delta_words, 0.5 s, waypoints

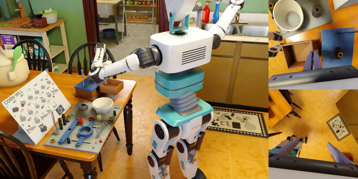R 392 517 1828, 0 100 0, 86 0 51, 128. L -241 850 1638, 0 100 1, -91 -1 41, 5. Base. Camera 1732, -1 49 87, 100 3 0

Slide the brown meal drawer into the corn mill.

R right 0 L right 22 up 43 near 8 cw 13 close 5 B500500500
